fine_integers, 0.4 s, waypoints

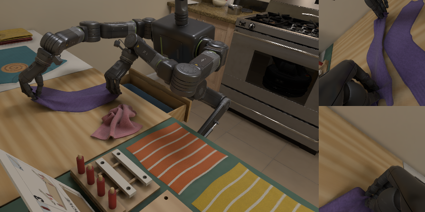R 754 -144 197, -1 0 -100, 99 -14 -1, 0, tips 14 37 125, 21 51 126, 2 49 126, -13 47 122, -28 49 109. L 475 -2 198, -1 0 -100, -100 -2 1, 0, tips 15 -37 125, 21 -51 126, 6 -50 126, -13 -47 122, -28 -49 109. Base. Camera 1031 781 739, -62 -57 -54, -71 70 9
75364,-14416,19706,-23628,-20582,126,0,1358,3674,12503,2127,5121,12579,156,4932,12622,-1264,4685,12169,-2762,4919,10923,47486,-192,19822,22444,-21895,-69,0,1536,-3690,12479,2123,-5075,12578,632,-5020,12557,-1256,-4653,12177,-2784,-4907,10908,0,0,0

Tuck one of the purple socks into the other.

71982,-20097,20162,-24503,-19520,107,0,1939,7519,10584,1880,3163,11635,551,3687,11935,-1263,4757,12168,-2752,4942,10921,45289,-6345,20319,22137,-22209,-114,0,1967,-7405,10537,1843,-2833,11423,516,-3998,12025,-1255,-4720,12174,-2771,-4989,10906,-17,-4,1
